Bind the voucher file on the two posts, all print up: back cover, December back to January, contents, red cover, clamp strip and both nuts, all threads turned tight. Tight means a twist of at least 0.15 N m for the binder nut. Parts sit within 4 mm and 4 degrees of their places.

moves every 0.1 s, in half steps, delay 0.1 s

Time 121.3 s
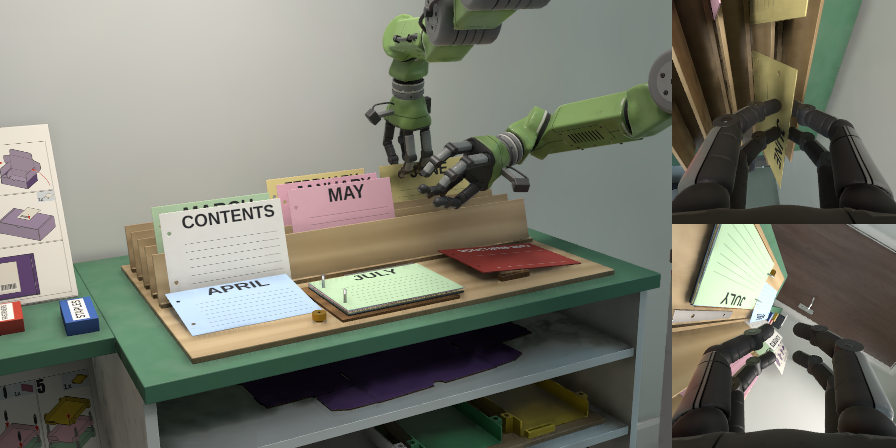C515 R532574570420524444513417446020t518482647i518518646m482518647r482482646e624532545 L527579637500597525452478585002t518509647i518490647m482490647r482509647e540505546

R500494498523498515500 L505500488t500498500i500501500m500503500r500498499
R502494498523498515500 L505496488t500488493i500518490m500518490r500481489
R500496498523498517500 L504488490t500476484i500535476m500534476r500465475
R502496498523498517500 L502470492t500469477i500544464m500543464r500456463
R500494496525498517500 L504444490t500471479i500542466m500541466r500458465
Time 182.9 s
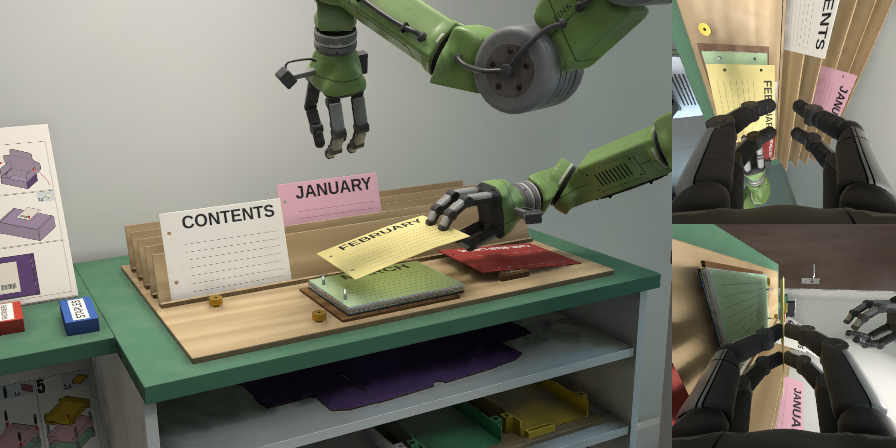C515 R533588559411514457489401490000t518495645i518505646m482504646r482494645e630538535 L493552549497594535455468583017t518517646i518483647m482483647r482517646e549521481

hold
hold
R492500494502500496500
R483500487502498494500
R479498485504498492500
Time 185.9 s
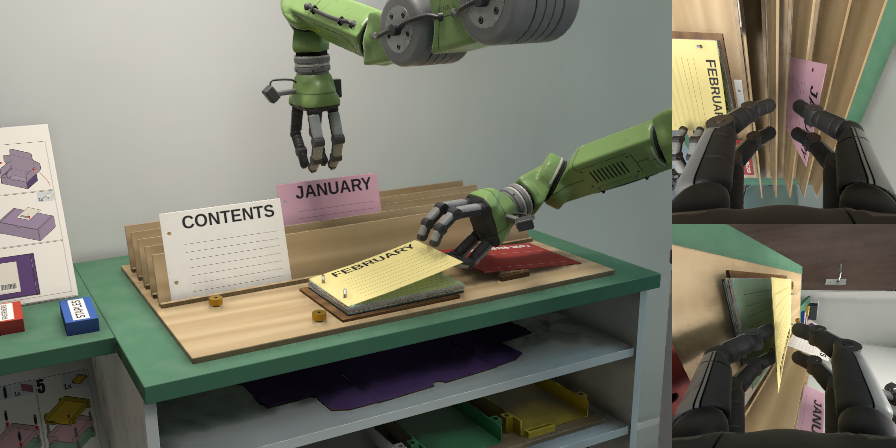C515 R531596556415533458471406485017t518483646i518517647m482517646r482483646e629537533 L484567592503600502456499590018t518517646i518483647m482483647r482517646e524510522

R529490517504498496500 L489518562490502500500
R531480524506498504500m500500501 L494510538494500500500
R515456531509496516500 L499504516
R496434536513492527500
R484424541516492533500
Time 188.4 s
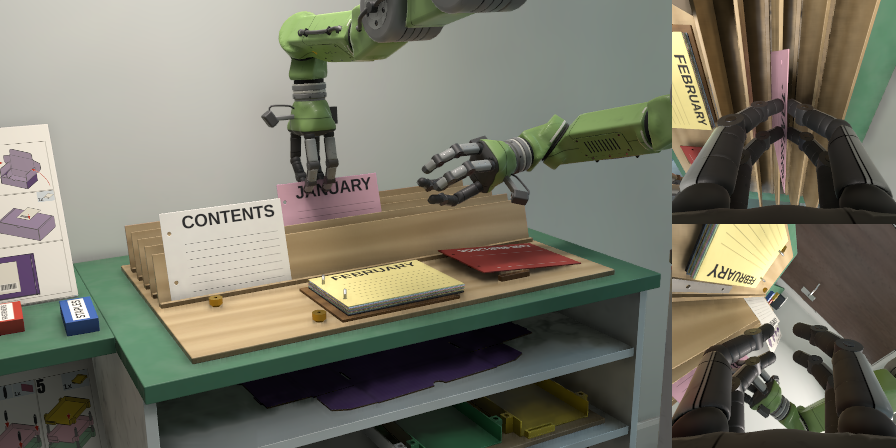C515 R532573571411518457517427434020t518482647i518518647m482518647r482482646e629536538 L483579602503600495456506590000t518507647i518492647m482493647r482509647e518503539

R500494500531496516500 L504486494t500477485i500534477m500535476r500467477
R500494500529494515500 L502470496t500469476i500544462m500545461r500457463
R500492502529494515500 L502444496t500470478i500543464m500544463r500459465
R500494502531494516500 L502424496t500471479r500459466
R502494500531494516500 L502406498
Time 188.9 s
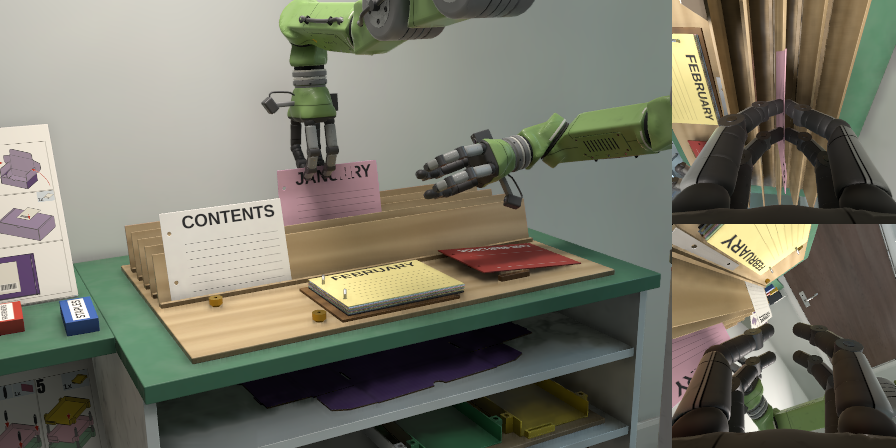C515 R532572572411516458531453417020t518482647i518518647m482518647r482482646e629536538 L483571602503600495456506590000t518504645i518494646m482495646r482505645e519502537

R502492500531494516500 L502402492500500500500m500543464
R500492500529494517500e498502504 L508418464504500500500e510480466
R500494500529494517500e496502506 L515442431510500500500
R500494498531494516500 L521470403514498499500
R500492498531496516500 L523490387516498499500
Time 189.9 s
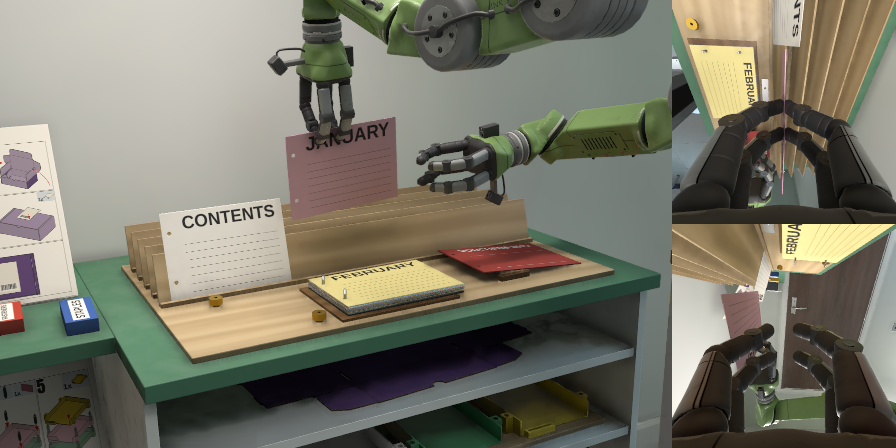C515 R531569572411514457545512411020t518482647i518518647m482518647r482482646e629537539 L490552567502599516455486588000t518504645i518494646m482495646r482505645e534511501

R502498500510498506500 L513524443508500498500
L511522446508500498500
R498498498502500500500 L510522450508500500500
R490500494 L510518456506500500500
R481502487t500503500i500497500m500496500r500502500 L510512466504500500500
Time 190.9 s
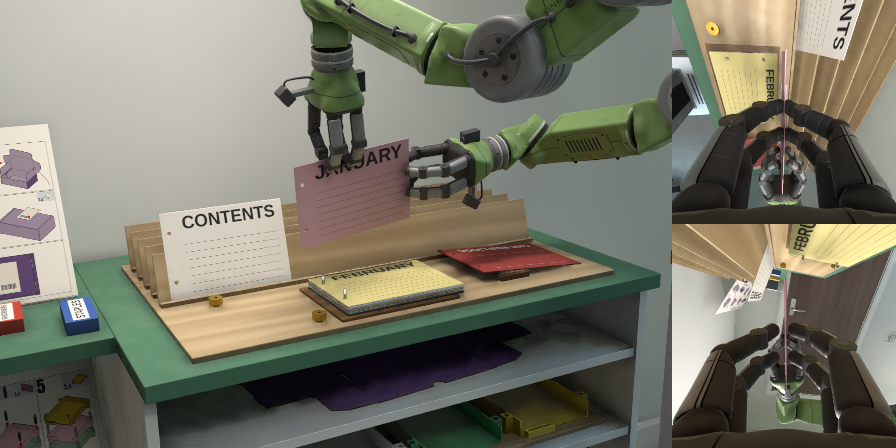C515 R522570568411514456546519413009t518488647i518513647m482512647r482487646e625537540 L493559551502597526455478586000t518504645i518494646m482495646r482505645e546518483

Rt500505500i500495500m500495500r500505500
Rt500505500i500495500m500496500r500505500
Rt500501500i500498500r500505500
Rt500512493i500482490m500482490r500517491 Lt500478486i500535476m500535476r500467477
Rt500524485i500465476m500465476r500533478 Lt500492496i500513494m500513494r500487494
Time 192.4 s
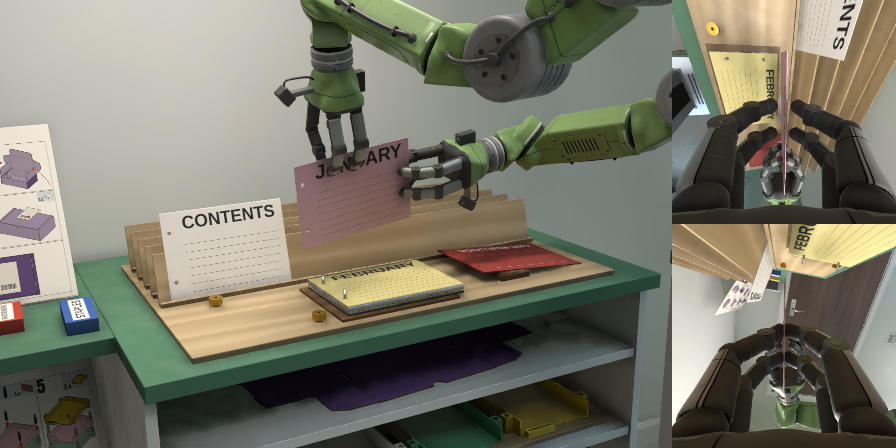C515 R520571567411514457545519413000t518496645i518506646m482505646r482495645e624537540 L493559551502597526455478586013t518514646i518485646m482485647r482515646e546518483

R502498498498500500500 L502476492502500500500
R502498498484502493500 L500468492508498502500e504504494
R502498498465506484500 L500466492514498505500e508516490
R502500498437510469500e498492504 L500474494514498507500e511524488
R502498498416514460500 L500486496510498506500e508520492
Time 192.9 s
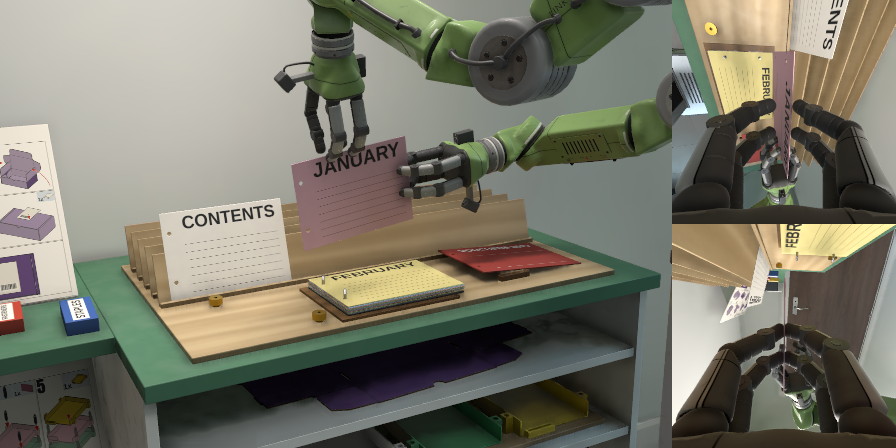C515 R520571567411514457544501410000t518496645i518506646m482505646r482495645e624538540 L493553550500595532454471584017t518517647i518483647m482483647r482516647e548519482

R502498498404516453500
R502500500400516453500 L502500498502500500500
R502500500406514455500
R502502498420512462500
R508508494445508473500
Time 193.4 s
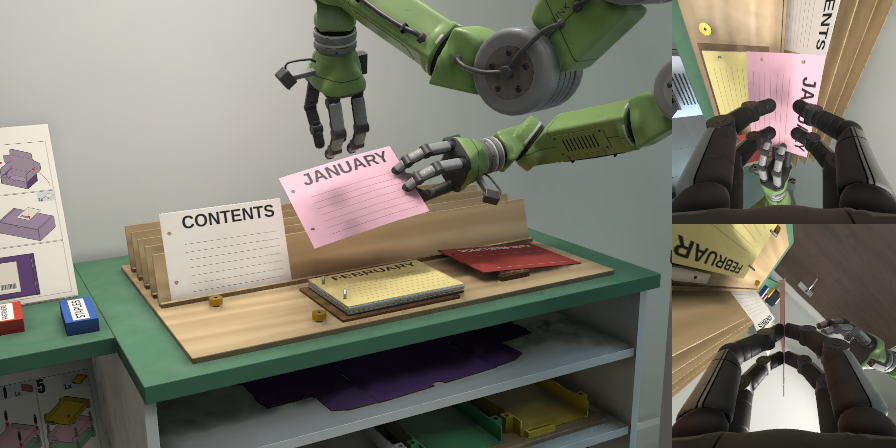C515 R520571567411514457517421440000t518496645i518506646m482505646r482495645e624534540 L493552549498594535454468583017t518517647i518483647m482483647r482516647e549522481

R517516489469504484500
R527528483477504489500
R533540478475504489500
R539548476471504487500
R539548476469504484500
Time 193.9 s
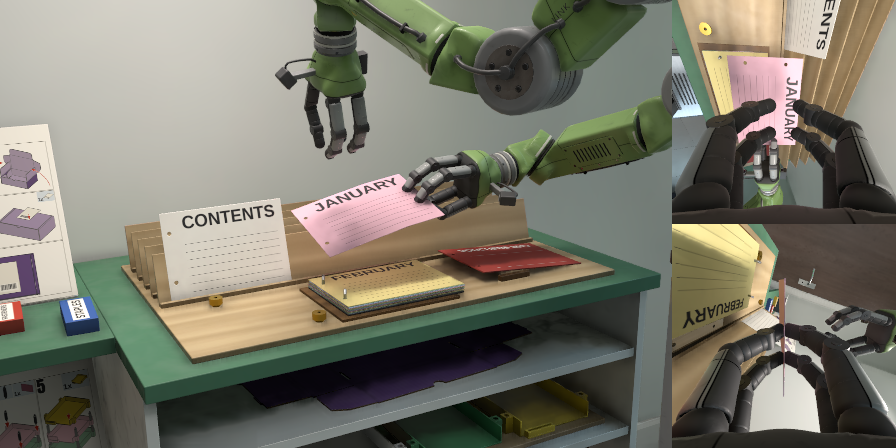C515 R525578564411514457501406466000t518496645i518506646m482505646r482495645e626535539 L493552549498594535454468583017t518517647i518483647m482483647r482516647e549522481

R539548476469504484500
R537546476469504486500
R529536479475504489500
R521524487484504491500
R510512492492502496500
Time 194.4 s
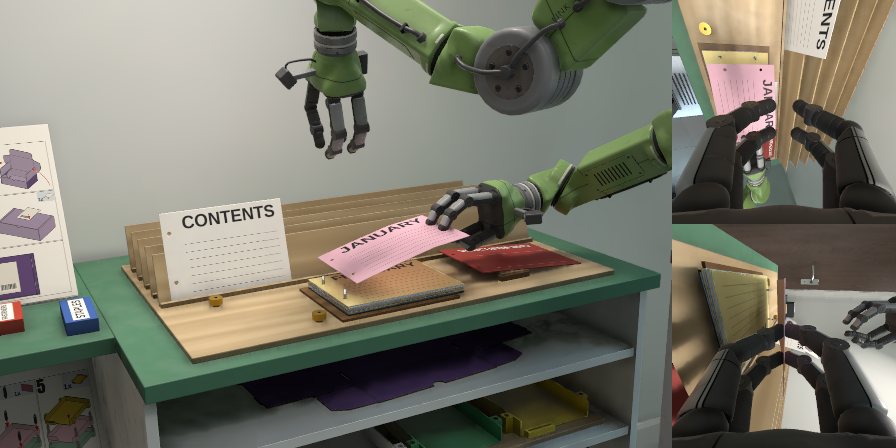C515 R534589559411514456489401492000t518496645i518506646m482505646r482495645e629537536 L493552549498594535454468583017t518517647i518483647m482483647r482516647e549522481

hold
hold
hold
R492498492502498498500
R485498485
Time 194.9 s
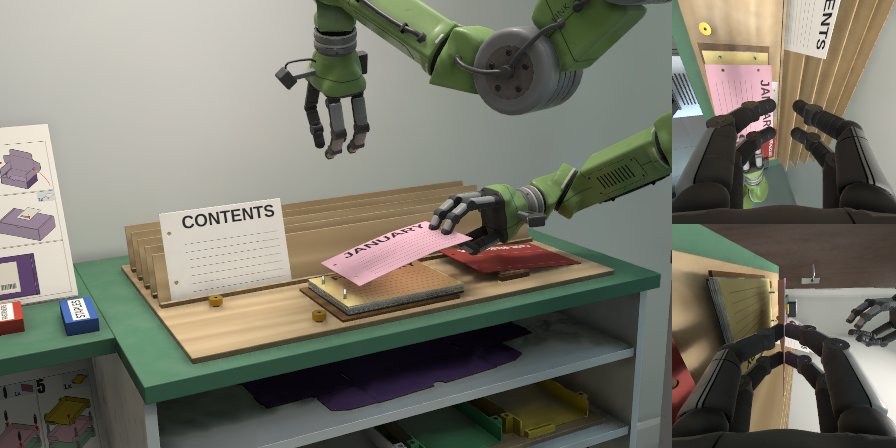C515 R535590558411514457487401494000t518496645i518506646m482505646r482495645e629537536 L493552549498594535454468583017t518517647i518483647m482483647r482516647e549522481

R479496483502500496500
R481498485
R488504489
R496514496
R500514500
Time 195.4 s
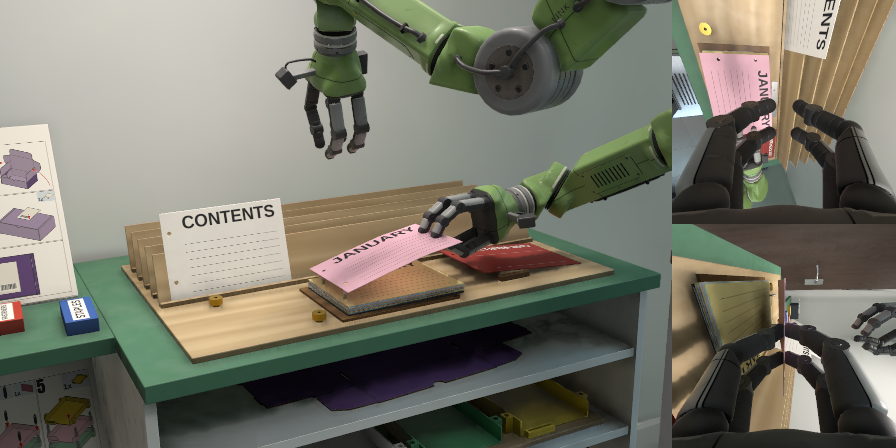C515 R530591555412516456485401493000t518496645i518506646m482505646r482495645e628537535 L493552549498594535454468583017t518517647i518483647m482483647r482516647e549522481

R502508502
R502508500
R502506500 L502498498
R502506500
R502506498
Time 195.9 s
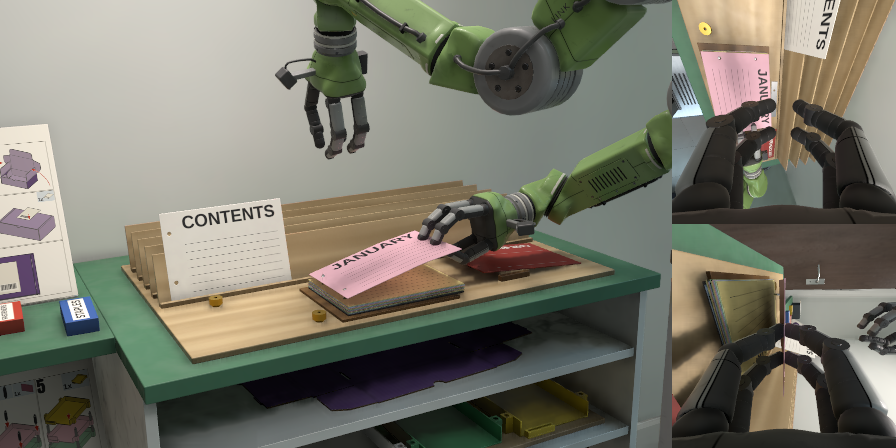C515 R530593555411516456485401493000t518496645i518506646m482505646r482495645e627537536 L493552549498594535454468583017t518517647i518483647m482483647r482516647e549522481

R502504498
hold
hold
hold
Rt500516491i500475486m500475485r500524486 L492502500498500500500
R502500498t500499500i500499500m500499500r500501500 L478506503494500500500
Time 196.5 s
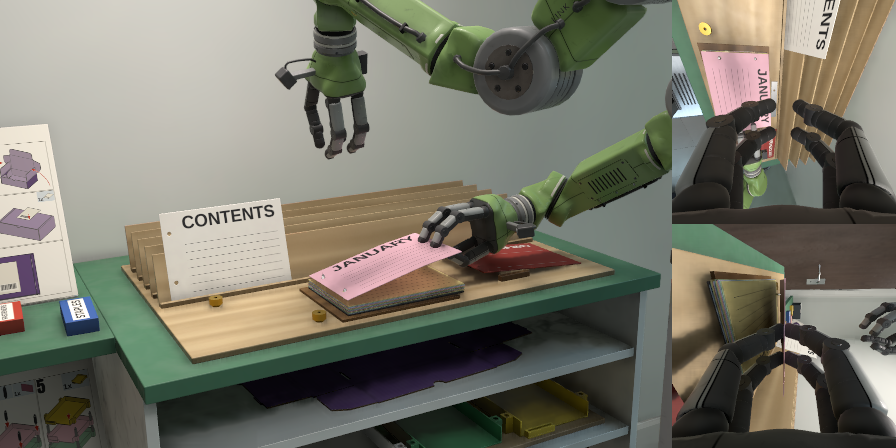C515 R530594555411516456485401493000t518496645i518506646m482505646r482495645e627537537 L493552549498594535454468583017t518517647i518483647m482483647r482516647e549522481

Ri500501500m500501500r500499500 L456514506490500500500
R500502500t500499500i500501500m500501500r500499500 L437522509486502499500
R500502500t500499499i500501499m500501499r500499499 L419528512482502499500
R500502500500498498500t500498499i500502499m500502499r500498499 L407532516478502499500
R502500498502498496500t500491500i500509500m500510500r500491500 L401532515478500499500
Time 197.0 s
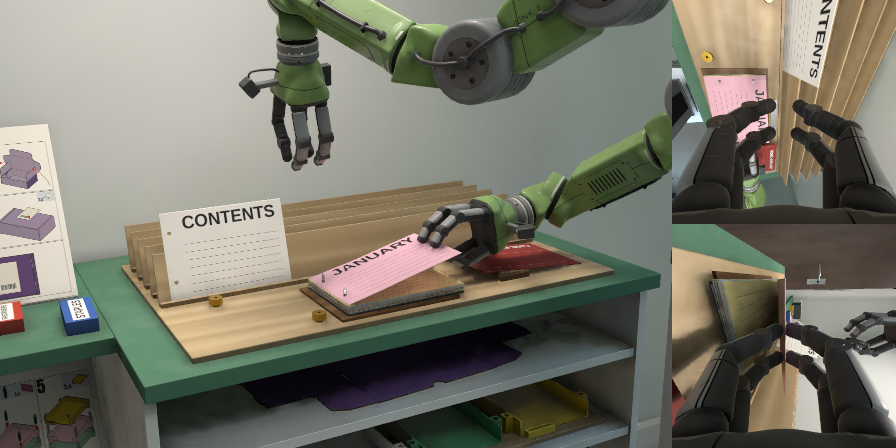C515 R530595555411516456485401493000t518492646i518508646m482508646r482492646e626537537 L478557552500597523455479587017t518517647i518483647m482483647r482516647e538519489

R502498498504500492500t500491500 L403532513478500499500
R504498498509500484500t500493501r500494501 L403532513478500501500
R508496498511500477500m500503500 L405532513478502501500
R516496505511500479500 L413528514480502501500
R523496511507500486500 L425524512482502501500
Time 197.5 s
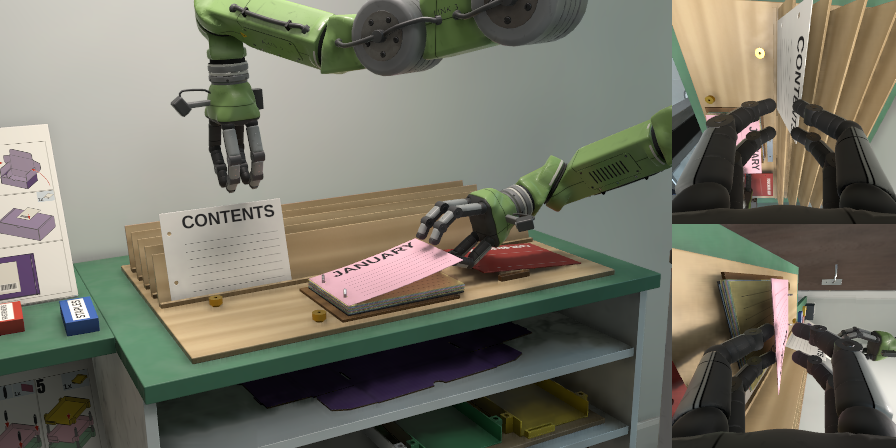C515 R531595555415531458472405486018t518483646i518517646m482517646r482483647e629536534 L453567555503600503456498590017t518517647i518483647m482483647r482516647e515512505

R529490517504500496500 L445518509488500501500
R531480524506498506500 L468510504494500502500
R516458533509496518500 L488504501
R498436540513494529500 L498498500500500502500
R486426543517492531500
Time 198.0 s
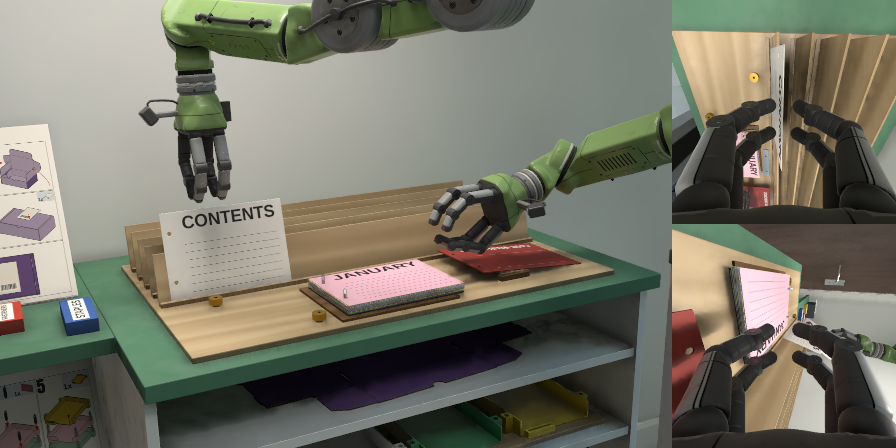C515 R536589562414530458477405480019t518483646i518517646m482517646r482483647e632535533 L442570557503600495456506590017t518517647i518483647m482483647r482516647e503505514

R486430539515492529500 L502498498500500502500
R489448529511494523500
R495466520507498516500
R500484508
hold
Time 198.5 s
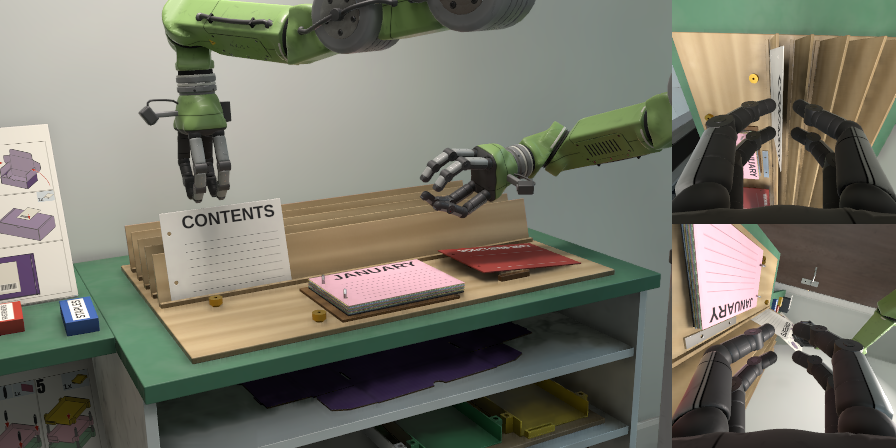C515 R532575570411517457497405469019t518483646i518517646m482517646r482483647e629534539 L442570557502600495456506590017t518517647i518483647m482483647r482516647e503505514

hold
hold
hold
hold
R502498500504498502500t500499500i500501500m500501500r500499500 L504506498
R502496500510498504500 L504514496
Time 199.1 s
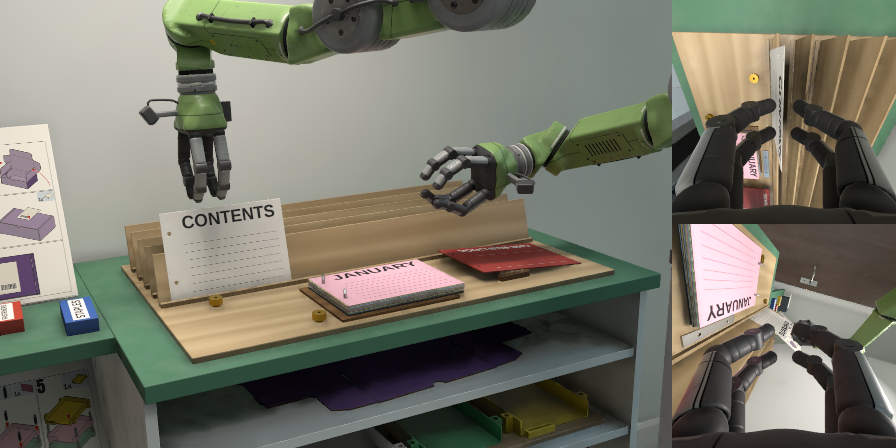C515 R532575570411517457497405469019t518483646i518517646m482517646r482483647e629534539 L442570557502600495456505590017t518517647i518483647m482483647r482516647e503505514

R502494500518496509500 L506526494
R502494500525496513500r500499500 L506532492t500497500i500503500m500503500r500497500
R502494500533494518500 L506530492t500495500i500506500m500505500r500495500
R502494500535494518500 L504522494t500495500m500505500r500495500
R500492502535494518500 L502510496t500495500i500506500m500505500r500495500
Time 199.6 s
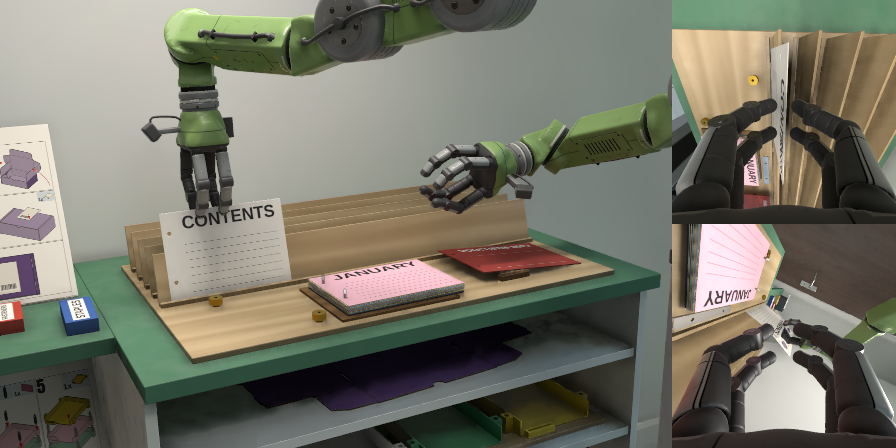C515 R532574570411516457507412453020t518482646i518518647m482518646r482482647e629534539 L443577555503600495456506590012t518514647i518485647m482485647r482514647e504508513

R500492502535494518500 Lt500495500i500506500m500505500r500495500
R502492502537494518500 Lt500495500i500506500m500505500r500495500
R502492502537494518500 L504496496t500495500i500505500m500506500r500494500
R502494502537494520500 L506496494t500499499i500503499m500502499r500498499
R502492500535494520500 L506496494t500487493i500521489m500519490r500481490
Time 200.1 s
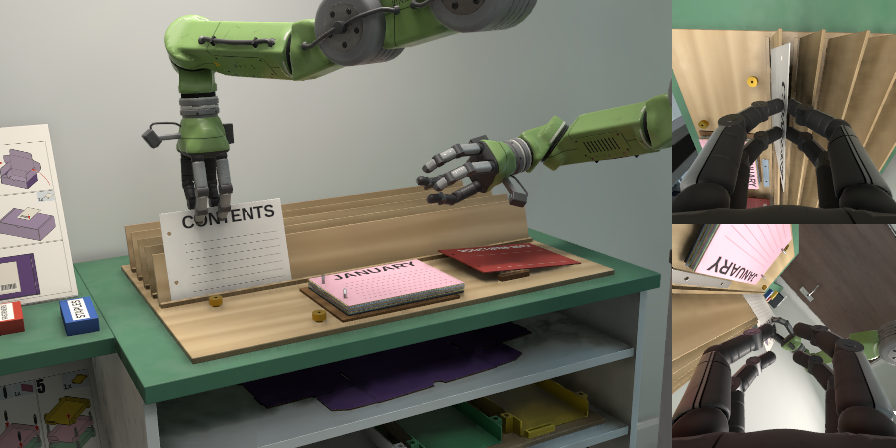C515 R532573571411516457522434429020t518482646i518518647m482518646r482482647e629535538 L443579555502600495456505590000t518507647i518492648m482492647r482508647e504509513

R502492502535494518500 L504486496t500475484i500536474m500534476r500466476
R500494502535494518500 L504468498t500468477i500544463m500542465r500458465
R500494502537494518500 L512440499m500541466
R502492500537494518500 L526422497504500500500m500541467
R502490500535494518500 L560430495510500498500r500460467
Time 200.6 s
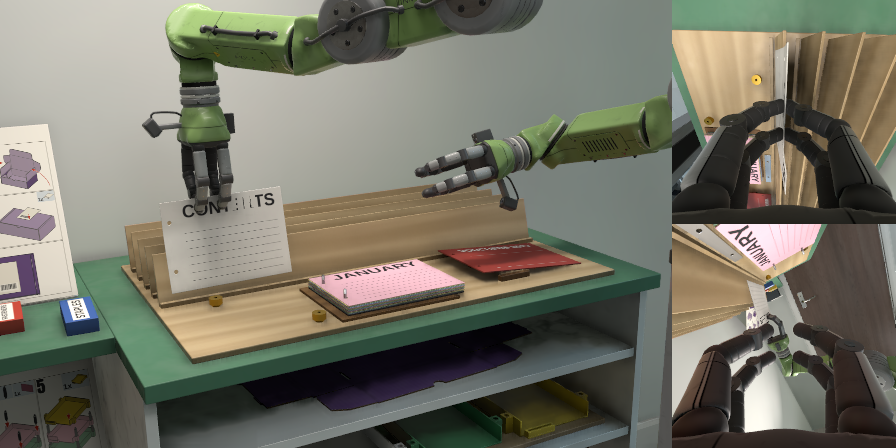C515 R531572572411515457534461415020t518482646i518518647m482518646r482482647e629536539 L443575554502600495456505590000t518505645i518495646m482495645r482505645e505508512

R504492500535494518500 L597454491516498499500
R502492500535494520500 L617474488518498499500
R502492502535494518500 L623482488520500499500
R500494502533494516500 L623488490520500497500
R500496502531494516500 L621492492520498497500
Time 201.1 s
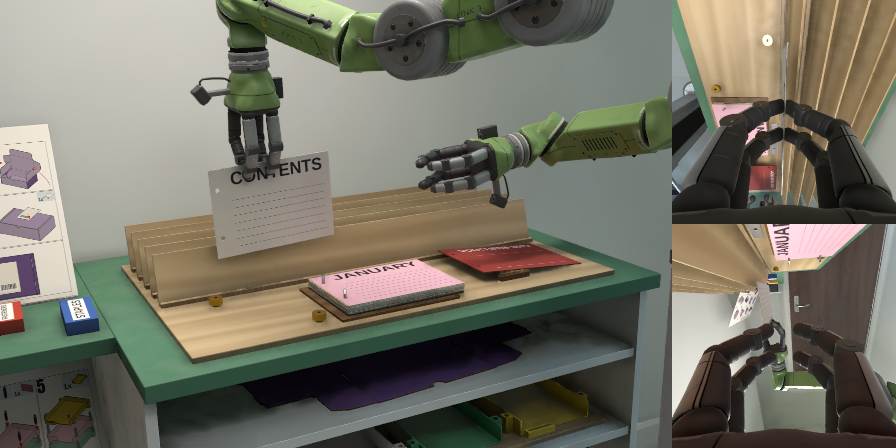C515 R531570572411514457543499410020t518482646i518518647m482518646r482482647e629537539 L466561553501600509456492589000t518505645i518495646m482495645r482505645e524514500

R500496500523496511500 L613492491518498497500
R500496500514498507500 L603492491516500497500
R492498496506500504500 L576494492514500499500
R481502489502500502500t500502500i500497500m500498500r500503500 L550496494508500498500
R463506480t500504500i500495500m500495500r500505500 L524498497504500498500
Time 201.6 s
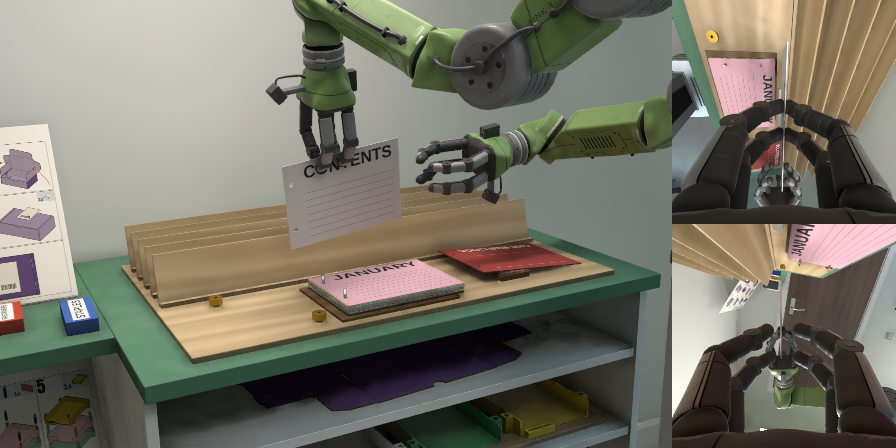C515 R531569573411514456546518413020t518482646i518518647m482518646r482482647e628537539 L490559552502597523455480587000t518505645i518495646m482495645r482505645e544521485

R451508476t500504500r500505500
R457508478t500504500i500495500m500495500r500505500 L502502500
R471502485t500504500i500495500m500495500r500505500 L502500500500500498500
R486500489t500504500i500495500m500495500r500505500
Rt500504500i500495500m500495500r500505500
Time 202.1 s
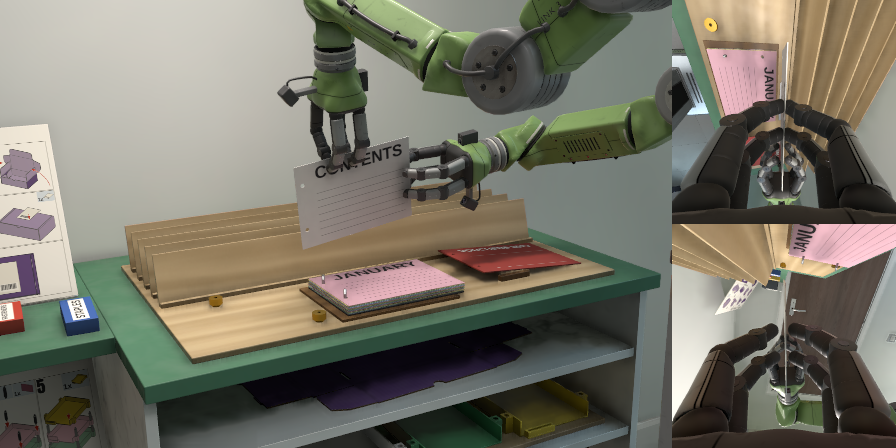C515 R520571568411514456546519413008t518488646i518512647m482512647r482488647e624536540 L494559552502597526454478586000t518505645i518495646m482495645r482505645e546522484

Rt500504500i500495500m500495500r500505500
Rt500504500i500495500m500495500r500505500 L502498498
Rt500504500m500499500r500501500 Lt500476485i500535475m500532478r500467478
Rt500506497i500490495m500490495r500511495 Lt500491496i500514493m500512494r500488494
Rt500518489i500472482m500472482r500529481 Lt500501500i500500501m500500501r500501500
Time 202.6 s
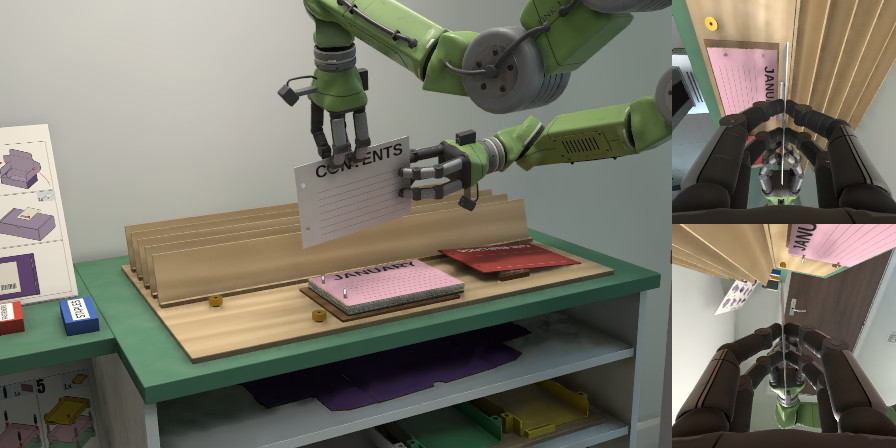C515 R520571567411514457545519413000t518493647i518507648m482508647r482493648e624536540 L495559551503596526454478586000t518505645i518495646m482494645r482505645e546522484

Rt500529479i500459466m500459467r500542466 Lt500501500i500499500m500499500
Rt500531478i500457464m500457464r500544463 Lt500501499i500499499m500499499r500501499
Rt500529479r500543464 Lt500501499i500498499m500498499r500501499
Ri500458465r500542465 Lt500505500i500493500m500495500r500505500
Lt500507501i500492500m500493501r500507501
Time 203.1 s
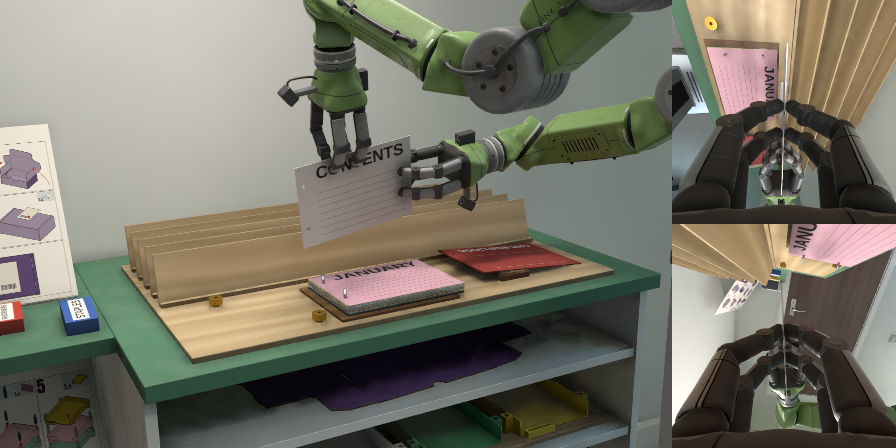C515 R520571567411514457545519413000t518495645i518505646m482506645r482496646e624536540 L495559551503596526454478586001t518509645i518492646m482491645r482508645e546522484

Lt500505501i500494500m500495501
hold
L502496498t500503500i500497500m500497500r500504500
L502488496
R502498498498500498500 L500476492502500502500r500502500
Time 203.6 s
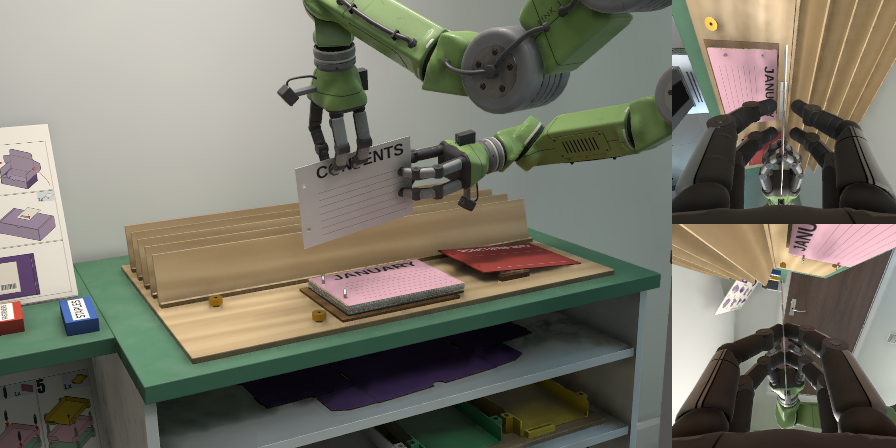C515 R520571567411514457545519413000t518495645i518505646m482506645r482495646e624536540 L495559551503596526454478586016t518516646i518484646m482485646r482516646e546522484

R502500498484502491500 L499468488506500504500
R502498498467506484500 L495466488512498507500
R502498498439510471500 L494476492514498507500
R502498498416514460500 L496486496512498505500
R502500500402516453500
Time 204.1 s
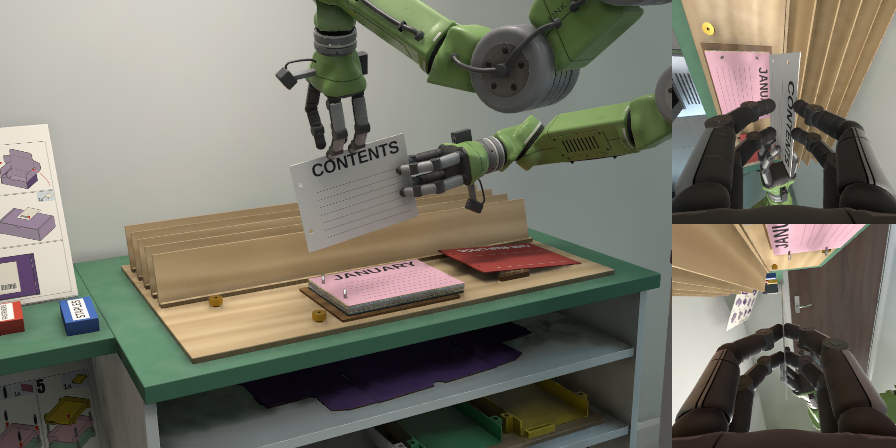C515 R520571567411514457541484410000t518495645i518505646m482506645r482495646e624536540 L493552550498594534455469584018t518517646i518483646m482483646r482517646e548521482

R502500500400516453500 L500498498
R502498500408514456500
R502500498420512462500
R508508494445508473500
R517516489469504484500
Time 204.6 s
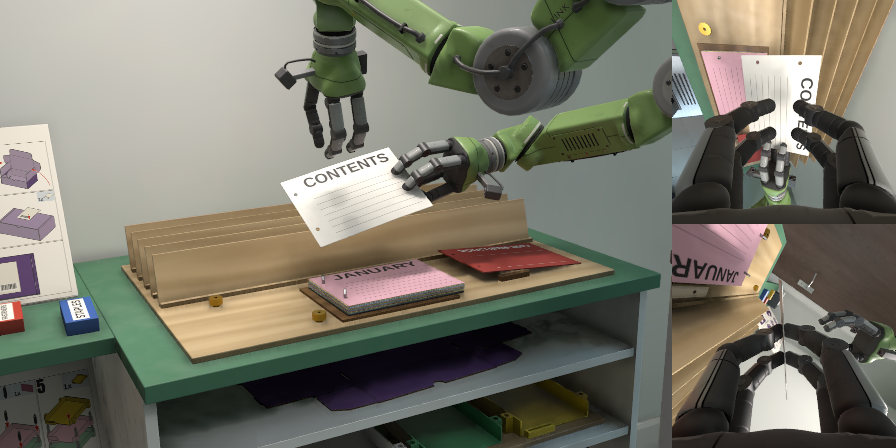C515 R520571567411514457511414449000t518495645i518505646m482506645r482495646e623533541 L493552550498594535454468583018t518517646i518483646m482483646r482517646e549522481

R527528483477504489500
R533540478473504489500
R537548476469504486500
R537548476469506484500
R539548476469506484500
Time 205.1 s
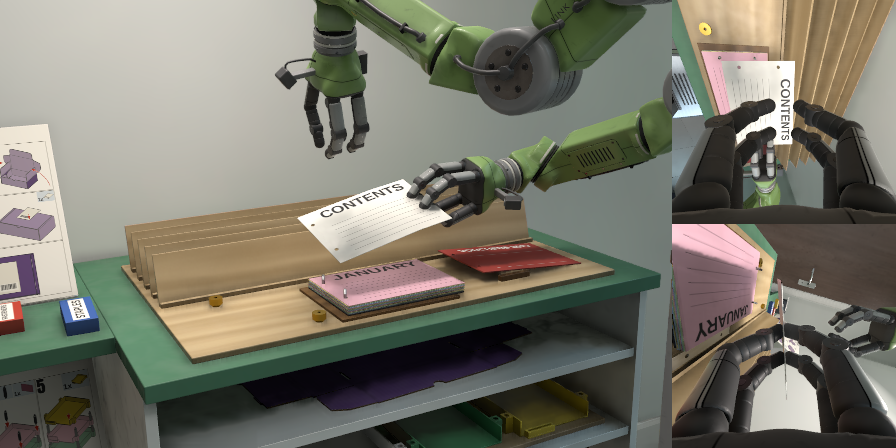C515 R527580563411514456499404472000t518495645i518505646m482506645r482495646e626535538 L493552549498594535454468583018t518517646i518483646m482483646r482517646e549522481

R537546476471504487500
R529536481477502489500
R521526485482502491500
R512512493
hold
